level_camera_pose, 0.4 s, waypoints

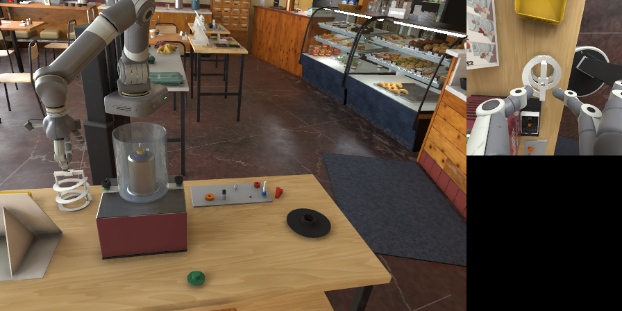R -554 602 1040, 0 100 2, -22 -2 98, 36, tips 0 -34 176, 30 125 157, 0 26 178, -30 124 157. Base. Camera 787, 3 47 88, 100 -6 0
R362650510500600502478498598036t500500500i500500500m500500500r500500500 B500500500

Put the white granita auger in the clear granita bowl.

R362652510499600501478499597035t500503500i500500499m500501500r500501500
